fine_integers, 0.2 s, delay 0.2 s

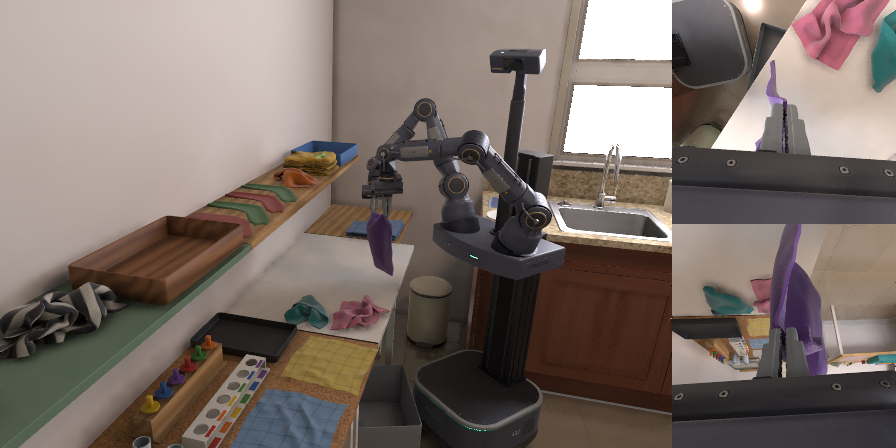R 379 -329 1036, 40 54 -74, -79 61 1, 4. L 450 -149 1099, 2 8 -100, 96 -27 0, 3. Base. Camera 1532 1277 1670, -49 -81 -33, -86 51 1
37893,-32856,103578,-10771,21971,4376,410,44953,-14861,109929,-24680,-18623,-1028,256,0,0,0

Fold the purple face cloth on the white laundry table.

38773,-31443,101045,-12452,19760,5876,0,45086,-15032,111692,-24520,-17822,-2076,20,0,-13,3
